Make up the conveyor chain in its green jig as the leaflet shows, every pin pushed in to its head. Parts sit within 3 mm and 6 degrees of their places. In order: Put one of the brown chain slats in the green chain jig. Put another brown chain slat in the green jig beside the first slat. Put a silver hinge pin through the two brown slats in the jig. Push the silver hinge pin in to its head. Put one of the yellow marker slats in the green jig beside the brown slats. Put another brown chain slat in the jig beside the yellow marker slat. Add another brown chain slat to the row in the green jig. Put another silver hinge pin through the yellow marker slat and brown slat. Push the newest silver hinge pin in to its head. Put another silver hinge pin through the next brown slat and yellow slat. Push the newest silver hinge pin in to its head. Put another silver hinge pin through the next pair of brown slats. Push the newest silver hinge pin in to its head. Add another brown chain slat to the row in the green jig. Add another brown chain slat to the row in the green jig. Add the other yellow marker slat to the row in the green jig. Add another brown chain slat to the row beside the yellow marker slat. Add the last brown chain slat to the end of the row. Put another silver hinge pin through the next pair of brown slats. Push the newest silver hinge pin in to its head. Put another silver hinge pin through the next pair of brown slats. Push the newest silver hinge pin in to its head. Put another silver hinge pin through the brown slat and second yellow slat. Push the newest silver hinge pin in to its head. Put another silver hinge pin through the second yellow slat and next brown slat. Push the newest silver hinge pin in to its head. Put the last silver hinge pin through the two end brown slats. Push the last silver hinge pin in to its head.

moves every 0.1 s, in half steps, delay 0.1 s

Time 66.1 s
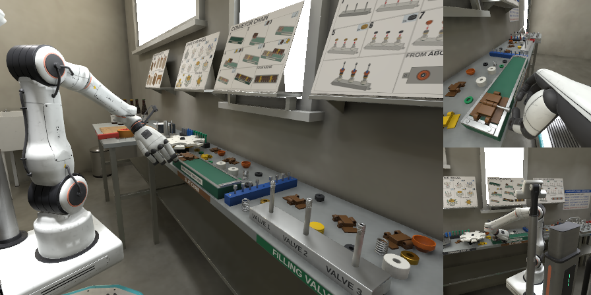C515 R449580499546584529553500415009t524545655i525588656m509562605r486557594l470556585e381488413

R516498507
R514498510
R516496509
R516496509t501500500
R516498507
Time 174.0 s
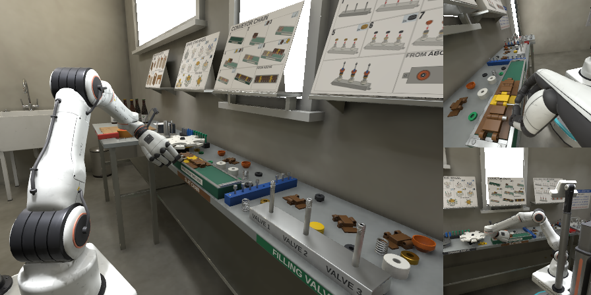C515 R457580498563572529542500409000t525552654i527578657m509564589r486561580l469559572e406502410

R508498501500500498500
R506498499
hold
hold
R500498500t501506498i500494497
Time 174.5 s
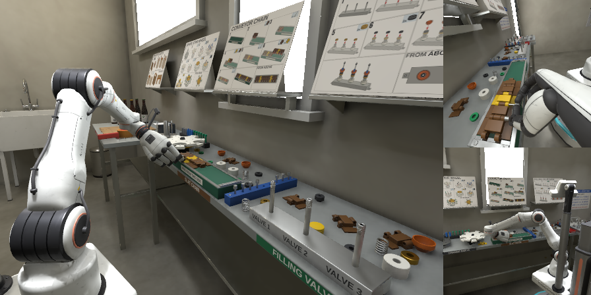C515 R458580498564571529542499409000t525552654i527578657m509564589r486561580l469559572e406502411

R502498500t500502499i500498499
Rt500499500i500501500
Rt500499500i501501500
Rt500498500i500502500
R497498496t500498500i500502500
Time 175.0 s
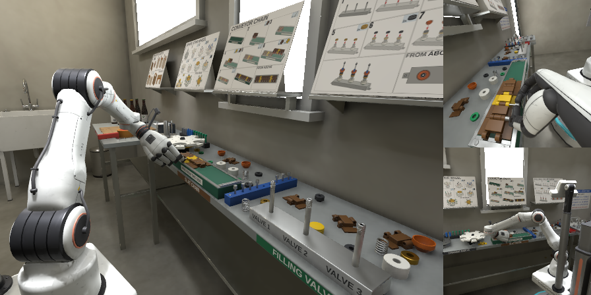C515 R458580499564571529542499409000t525550654i527580657m509564589r486561580l469559572e406503411

R493498493t500494500i499507499m500499503r500499502l500499502
R488498490i499507499m500499508r500498506l501497504
R479498483t500497500m500499508r500498505l501497508
R472498481i499502500m499500509r500498509l501499505
R479498485m499499508l500500503
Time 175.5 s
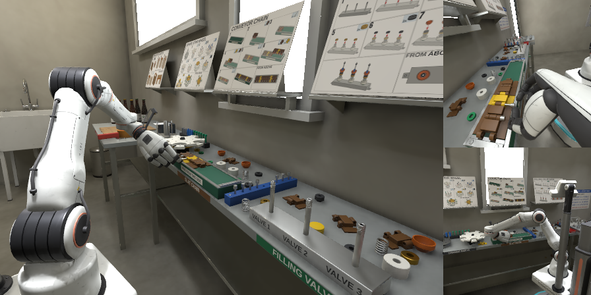C515 R455580496564571529542499409009t525545654i526587656m509563597r486559585l469556578e405502410

Rt499500500m500499507r500499507l500500502
Rr500500503l500500502
Rm500500502r500500502l501500502
Rl501500502
Rl501500502
R505498493497496507500m500500501r500500501l500500502
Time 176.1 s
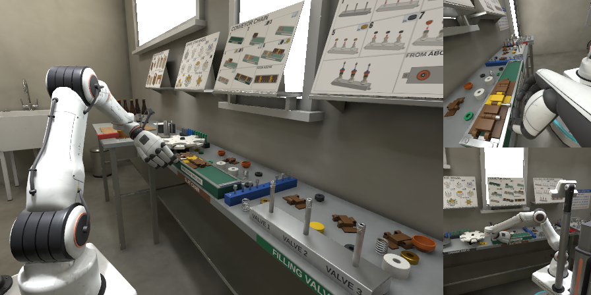C515 R453580495564571529542499409008t524545654i525588656m509562605r486557593l470556582e404501409

R510496486493488518500
R515494481490484524500
R517494483488484524500
R519496491491490518500
R518496501495496509500
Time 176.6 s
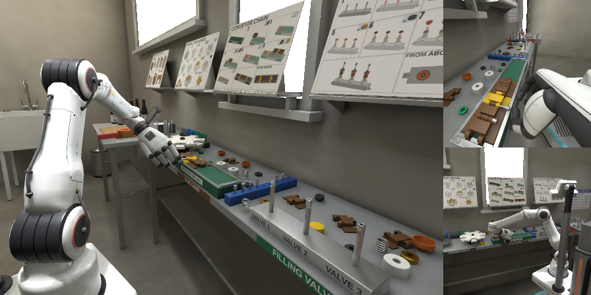C515 R455580492548583529552500415008t524545654i525588656m509561605r486557594l469556584e407497402

R518496507
R516496507
R513496506
R514496508
R513498506
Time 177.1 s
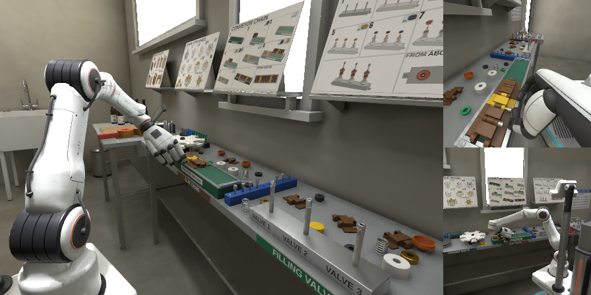C515 R459580494546585528552500415008t524545654i525588656m509561605r486557594l469556584e409498403

R511498504
R508498501
Rt501500501
Rt502500501
Rt503500501
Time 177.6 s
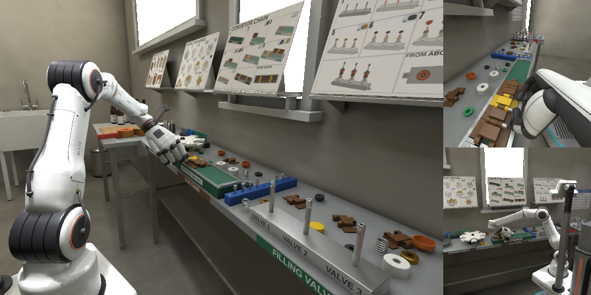C515 R461580495546584528553500415008t522546654i525588656m509561605r486557594l469556584e409498404

hold
R499496494
R491490485498498502500t504499501
R492482469493496507500t503499501
R503472449486494513500t500500501
R526466430477492520500t499500500
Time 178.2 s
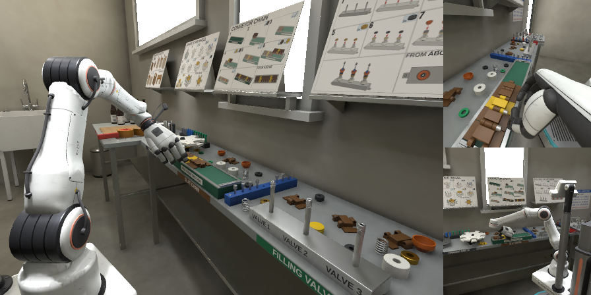C515 R460577491542587526555499416008t526545655i525588656m509561605r486557594l469556584e409497400

R548466418466488528500t498500499
R570472414459484534500t499500499
R584480414455482532500
R595486418455480530500
R602490421452480529500
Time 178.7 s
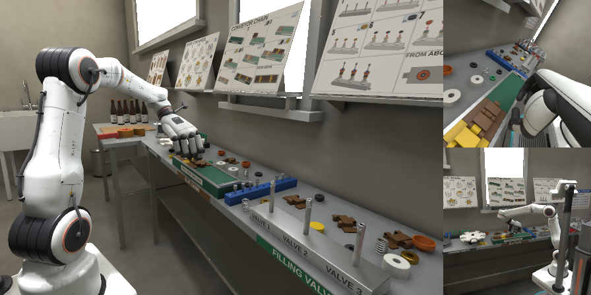C515 R475571468515599499568489427008t525545654i525588656m509561605r486557594l469556584e415493390

R608494422450480529500
R611500427450480527500
R614504431452482527500
R618508434454484527500
R614510443460490525500
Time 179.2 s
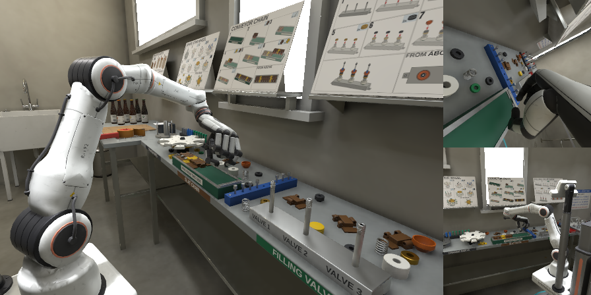C515 R503569446491590456584483448008t525545654i525588656m509561605r486557594l469556584e426497397

R603512453466496524500
R589514464475502521500
R575514474483508517500
R556512484490510514500
R535514492494508509500
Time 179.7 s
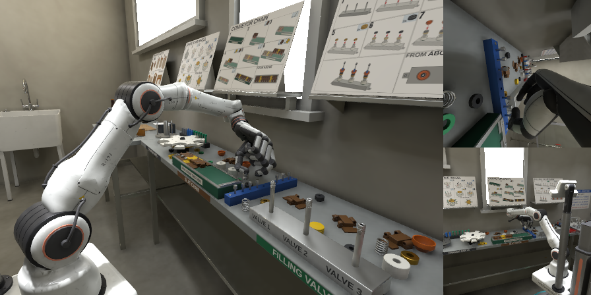C515 R527572435472572437586490450008t525545654i525588656m509561605r486557594l469556584e446510409

R515510495
hold
hold
hold
R501502496
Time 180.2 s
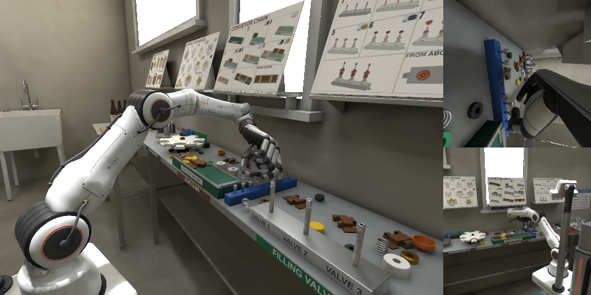C515 R530574434468570436585491448008t525545654i525588656m509561605r486557594l469556584e451516412

R501508494
R501520496
R500528498
R500520498
hold
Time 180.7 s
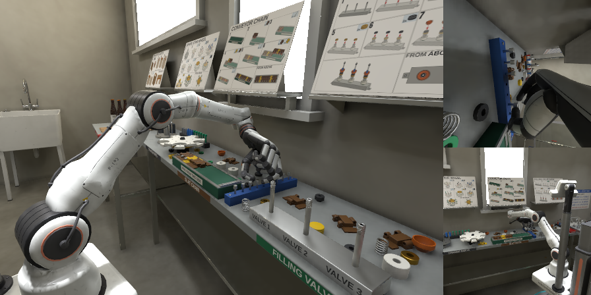C515 R530579433469570436585491448008t525545654i525588656m509561605r486557594l469556584e452516412

hold
Rt500503500i500498500
Rt500505500i501495500
hold
Rt500503500i501495500
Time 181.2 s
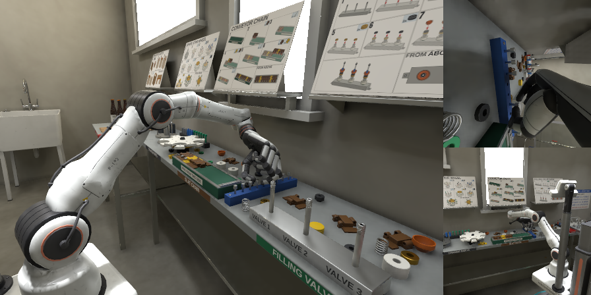C515 R530579433469570436585491449003t525548654i526585656m509561605r486557594l469556584e452516412

Rt500502500i500495500
Rt500502500i500495500
Rt500503500i500495500
Rt500500499i500499499r500500499
Rt500503498i500497498m500500497r500500497l501500498
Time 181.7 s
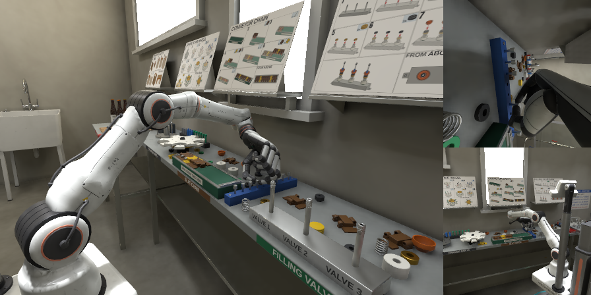C515 R530579433469570436585491449000t525551655i526580657m509561605r486557594l469556584e452516412

Rt501505497i501495496m500499495r500500496l501501496
Rt501506497i501494497r500500496
Rt501507497i501493497m500500495r500500496l501501496
Rm500500495r500500496l501501497
Rr500500496l500501497
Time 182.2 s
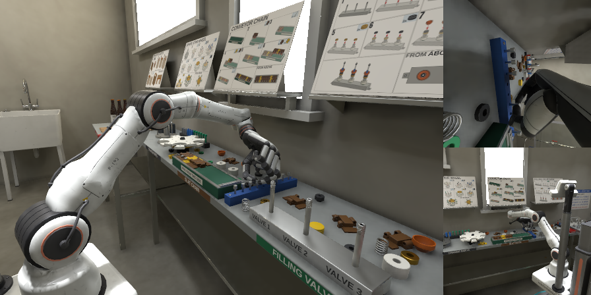C515 R530579433469570436585491449000t525551654i526578656m509561599r486557589l470557579e452516412

Rt500508497m500500496r499501496l500501497
R498496498i501493497m500500496r499501496l500501497
R498480498t501508497m500500496r500501496l500501497
R498464500m500501496r500501496l500501497
R494460501502498498500
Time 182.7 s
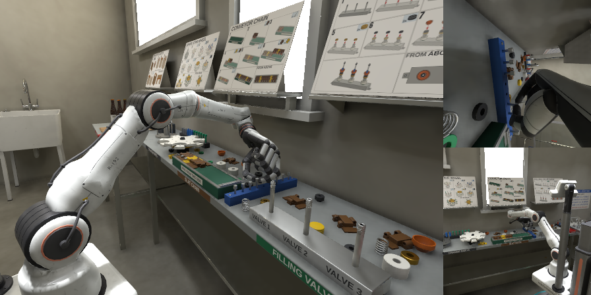C515 R530576433469570436585491449000t524552654i526579656m509561592r486558582l469559574e451516411

R486466502501494494500m500502498r499502498
R467470510504486487500
R447472522508478478500
R419468533519480468500m500501499r500502499
R400466540530488464500
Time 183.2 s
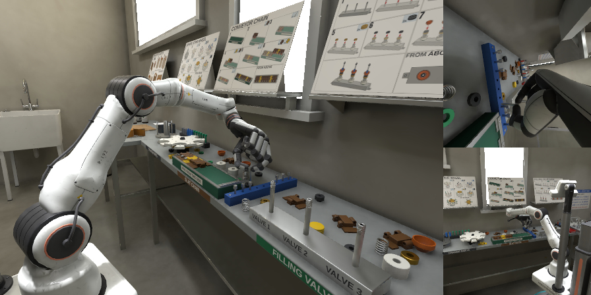C515 R522568437486577437589482458000t525552654i526579656m509563590r486560580l469560573e442507406

R388470544542500464500
R382478547549512465500
R381486550553520468500
R383492549554524472500
R389500548552524474500
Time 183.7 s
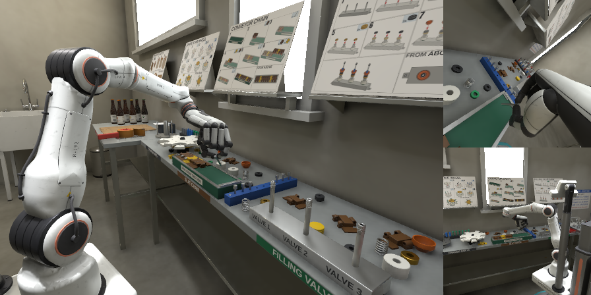C515 R493563453514596474578473444000t525552654i526579656m509564589r486561580l469559573e420493390

R395506547552524474500
R405512545548524475500
R411518546546522473500
R418528551544520472500
R424534554542518472500
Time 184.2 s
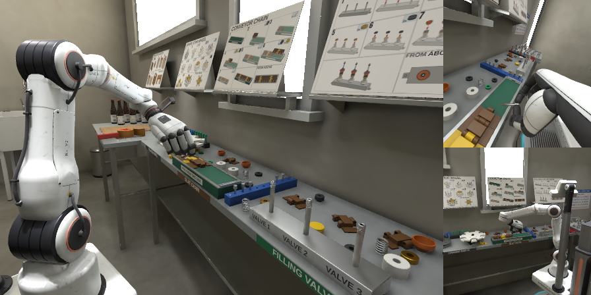C515 R467566468539591513558486420000t525552654i526579656m509564589r486561580l469559573e411491382

R439540556536516475500
R455542553530514476500
R476542547523508482500
R489540539516506487500
R501530526509504492500
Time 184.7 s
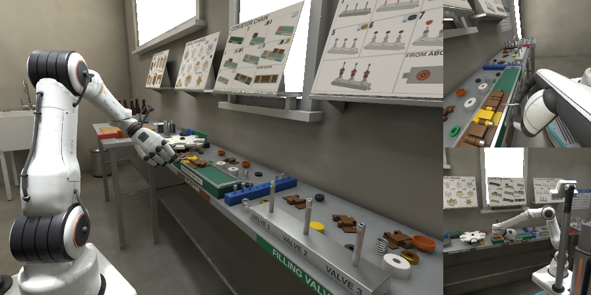C515 R455576483561573531546498411000t525552654i526579656m509564589r486561580l469559573e406494394

R507522517
R507510507
hold
hold
hold
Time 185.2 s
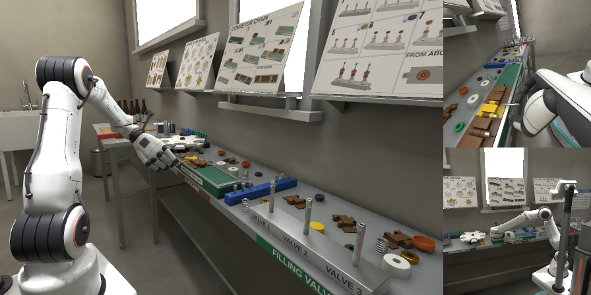C515 R456580486563571531545500411000t525552654i526579656m509564589r486561580l469559573e406496400

R504496499
R507496503
R509496503
R509498503
R506498501
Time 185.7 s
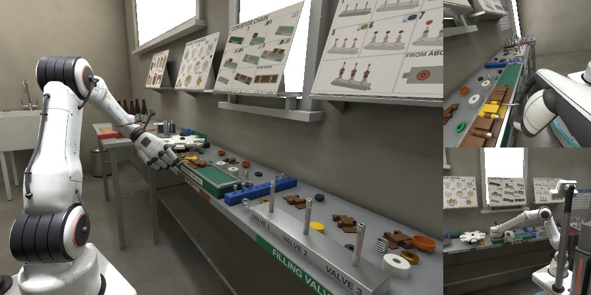C515 R457580487563571531545500411000t525552654i526579656m509564589r486561580l469559573e406496400

R504500501
R504500501
R504498499
R504498499500502502500
R506498501
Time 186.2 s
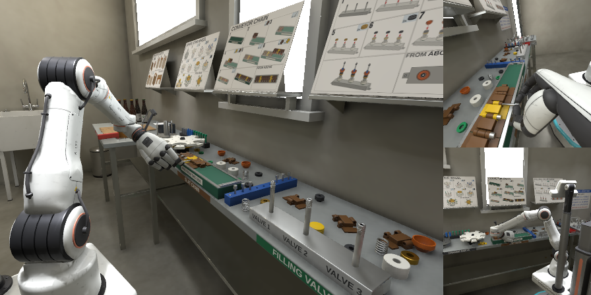C515 R459580488563571531545500411000t525552654i526579656m509564589r486561580l469559573e406497401

R506498501
R506498501
R506496501498500502500
R507498503
R507498503
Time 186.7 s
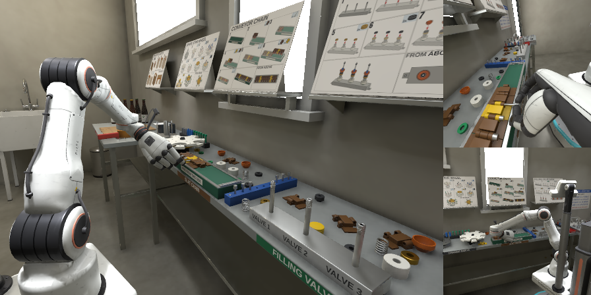C515 R460580488562572530544500410000t525552654i526579656m509564589r486561580l469559573e407497401

R507498503
R509498503
R507500503
R504498501
hold
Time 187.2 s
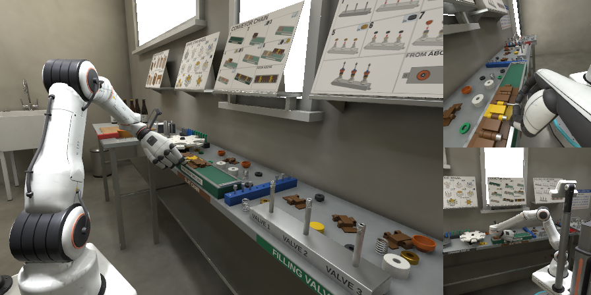C515 R462580490562572530544500410000t525552654i526579656m509564589r486561580l469559573e407498403

R502498498
hold
hold
hold
Rt501507498
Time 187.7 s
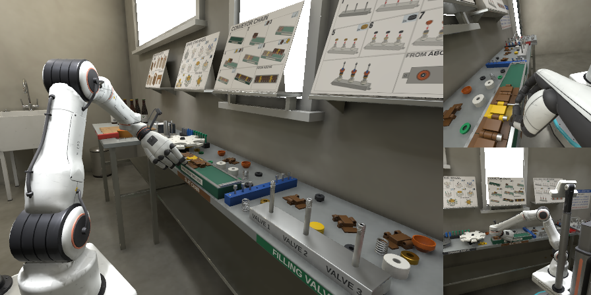C515 R462580490562572530544500410000t525552654i526579656m509564589r486561580l469559573e408498403

Rt501503499i501496498
R502498500t500500499i500500501
Rt500499500i500501500
Rt500499500i500502500
R499498496t500498500i500502499
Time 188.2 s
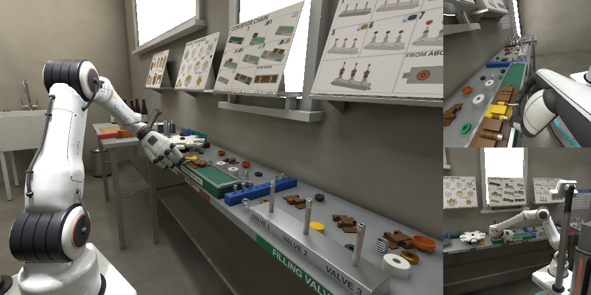C515 R462580490562572530544500410000t525551654i526580657m509564589r486561580l469559573e408498403

R497498496t500497499i499503499
R493498493t500494500i499507500m500498507r500500504l500500503
R488498490t500496500m500497510r500499506l501497507
R479498483t500498501m500499512r500498505l500498505
R472498481m499500509r500497509l501497507
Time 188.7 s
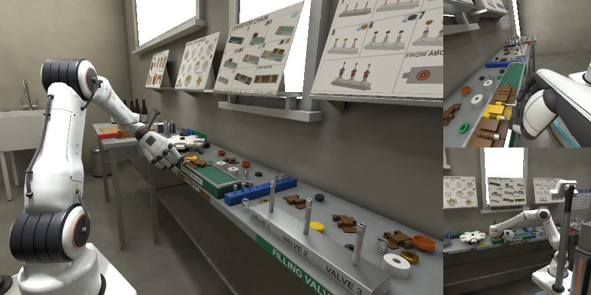C515 R460580489562572530544500410007t525545654i525587657m509561597r486560584l469558577e407497402

R481498487m499501506l501499506
R495498495r500498506l501498504
Rm500500502r500500503l500500502
Rr500500502l500500501
R502498498500498502500r500500501
R506498491496494511500
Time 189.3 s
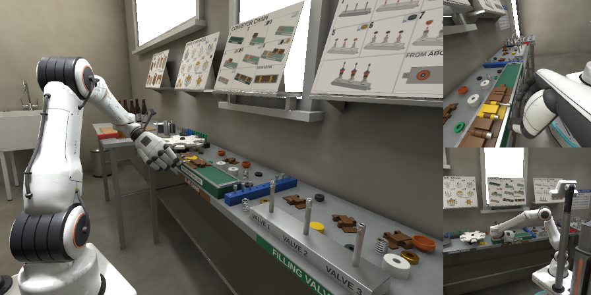C515 R457580487562572530544500410008t524545655i525588657m509561605r486558593l469556584e406496400

R513498483491488520500
R519498482488488523500
R520496486489488520500
R518496497494492511500
R517496503497498505500
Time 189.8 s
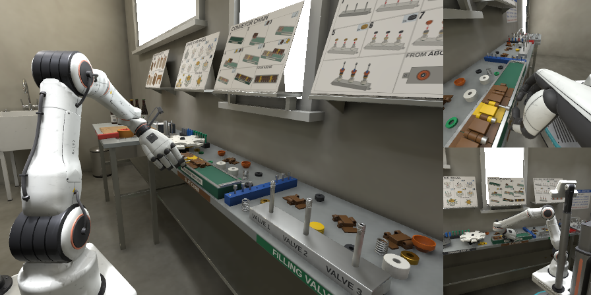C515 R460580484548583529552500415008t524545655i525588657m509561605r486557594l469556584e409494394

R518498509
R518496509
R518496509
R518496509
R515498505
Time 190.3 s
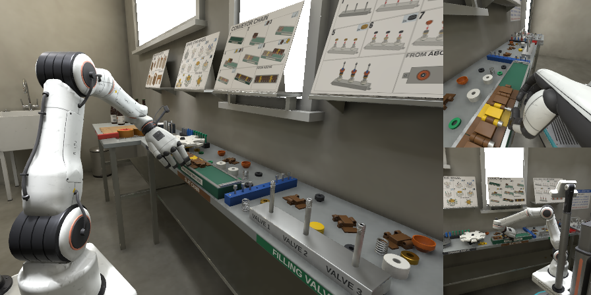C515 R464580486546584528553500415008t524545655i525588657m509561605r486557594l469556584e410495396

R509500503
R506498501
hold
Rt502499501
Rt503499501
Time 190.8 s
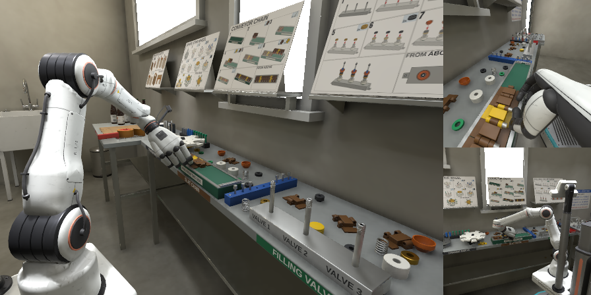C515 R466579487546584528553500415007t522546654i525588657m509561605r486557594l469556584e411495397

R502498498
R496494491
R491488481496498503500t504499501
R496478466490494510500t502499501
R508470454482488515500t499500500
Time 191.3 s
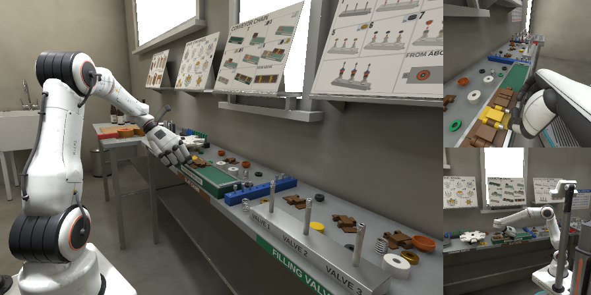C515 R465578484544586527554499416009t526545655i525588657m509561605r486557594l469556584e410494395

R533466443473482521500
R556468439464478527500
R575476442458476526500
R588482448456472524500
R601488453453470523500
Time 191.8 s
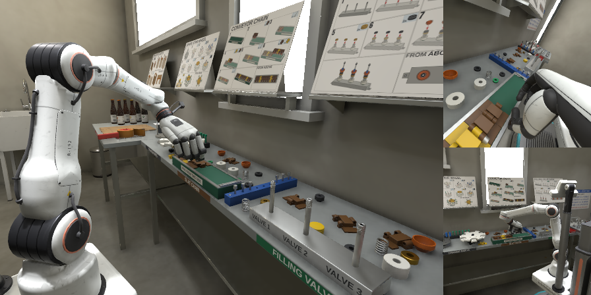C515 R477571469520598505571489430009t525545655i525588657m509561605r486557594l469556584e413491385

R610492456451468519500
R616498457450466517500
R619500460450466515500
R624502464451468513500
R622506468453470512500
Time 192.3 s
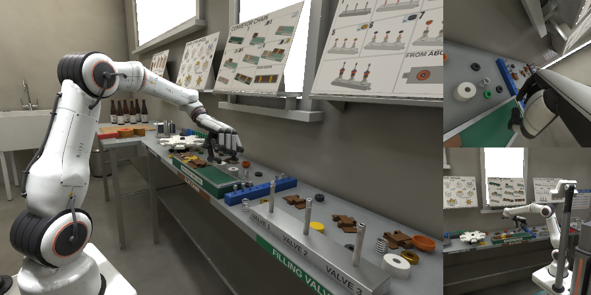C515 R506569455506593464591480463009t525545655i525588657m509561605r486557594l469556584e423495393

R623508470457474512500
R621510474461480511500
R612510480470486512500
R601510486476494512500
R582508493483502509500
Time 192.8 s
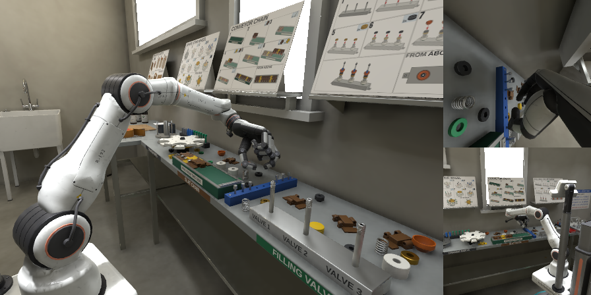C515 R537571447502576435598486486009t525545655i525588657m509561605r486557594l469556584e439505406

R565510499489508508500
R540510499495506505500
R524512498498504502500
hold
R502502500
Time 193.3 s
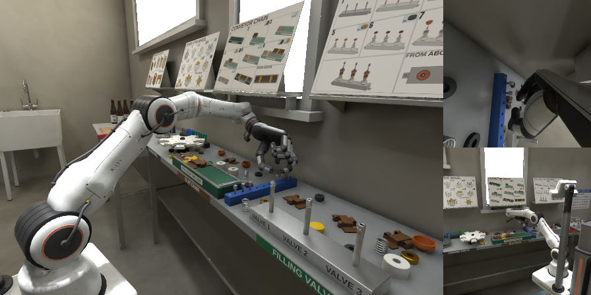C515 R550574446493571429598492482009t525545655i525588657m509561605r486557594l469556584e453519415

hold
hold
R499502496
R501510494
R501522496
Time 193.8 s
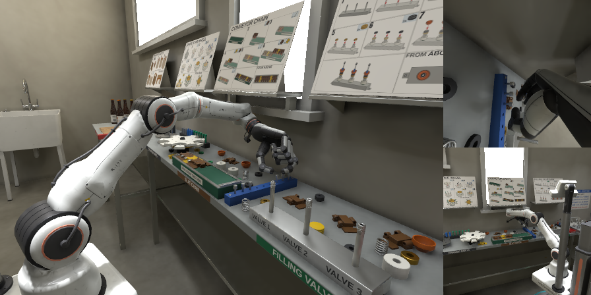C515 R550574445494571429598491482009t525545655i525588657m509561605r486557594l469556584e453519415

R500528498
R500520498
hold
hold
Rt500503500i500497500
Rt500505500i501494500
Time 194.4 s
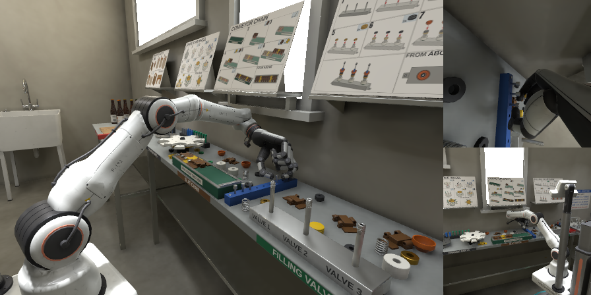C515 R550579445494571429598491482009t525545655i525588657m509561605r486557594l469556584e453520415

hold
Rt500504500i501494500
Ri500494500
Rt500503500i500494500
Rt500499499i500499499
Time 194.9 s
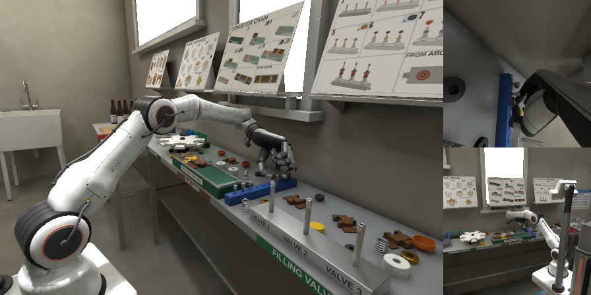C515 R550579445494571430598491482000t525550655i526581657m509561605r486557594l469556584e453520415

Rt500502498i500497497m500500499r500500499l501500499
Rt500506496i501494495m500500496r500500496l501501496
Rt501508496i501493496m500500495
Rt501507497m500500495r500500496l501501496
Rt501507497i501493497m500500495r500500496l501501497
